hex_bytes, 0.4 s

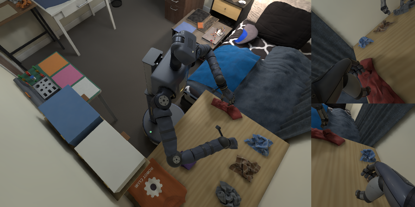R 471 1197 258, 0 100 0, 98 0 20, 45, tips 15 17 125, 21 77 126, 4 77 125, -13 78 122, -28 79 109. L 551 1258 616, 13 98 -14, -67 19 71, 45, tips 15 -17 124, 21 -77 125, 4 -77 125, -12 -77 122, -28 -79 109. Base. Camera 1310, -3 90 44, 100 3 0

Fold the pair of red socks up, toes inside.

8008008008008008008678008008008008008008008008008008008008008008008529EF7987057BB5BD874800800800800800800800800800800800800800800800800800800
